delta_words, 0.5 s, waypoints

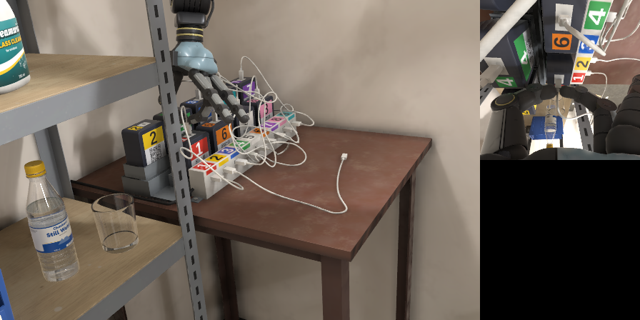R -146 337 1088, -11 95 -28, 85 -6 -52, 4, tips 0 -18 158, 30 126 156, 0 9 161, -30 125 156. Base. Camera 484, -3 37 93, 100 9 0

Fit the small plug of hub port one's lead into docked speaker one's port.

R right 3 down 5 near 2 tipaway 0 close 4t500512493i500500500m500481488r500500500 B500500500
